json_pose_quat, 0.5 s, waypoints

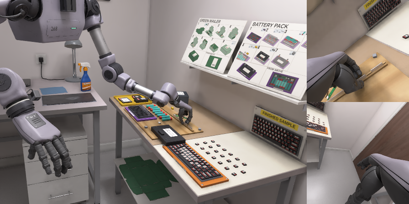R 419 -479 215, 0 0 -100, 100 0 0, 96, tips 15 -12 123, 26 105 124, 5 106 125, -16 106 122, -40 102 103. L 557 407 30, 5 5 -100, -68 -73 -7, 14, tips 15 -32 124, 22 -62 125, 5 -61 126, -11 -40 66, -27 -37 59. Base. Camera 879 -929 593, -35 88 -32, 92 38 6
{"right": {"position": [0.419, -0.479, 0.215], "rotation": [0.000, 0.707, 0.707, 0.000], "gripper": 0.096, "thumb": [0.015, -0.012, 0.123], "index": [0.026, 0.105, 0.124], "middle": [0.005, 0.106, 0.125], "ring": [-0.016, 0.106, 0.122], "little": [-0.040, 0.102, 0.103]}, "left": {"position": [0.557, 0.407, 0.030], "rotation": [0.033, -0.929, 0.369, -0.011], "gripper": 0.014, "thumb": [0.015, -0.032, 0.124], "index": [0.022, -0.062, 0.125], "middle": [0.005, -0.061, 0.126], "ring": [-0.011, -0.040, 0.066], "little": [-0.027, -0.037, 0.059]}, "base": [0.000, 0.000, 0.000]}

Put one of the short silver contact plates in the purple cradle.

{"right": {"position": [0.419, -0.479, 0.216]}, "left": {"position": [0.558, 0.407, 0.030], "rotation": [0.034, -0.930, 0.365, -0.013], "gripper": 0.006, "thumb": [0.015, -0.036, 0.124], "index": [0.022, -0.058, 0.125], "middle": [0.005, -0.055, 0.126], "ring": [-0.012, -0.040, 0.066]}}
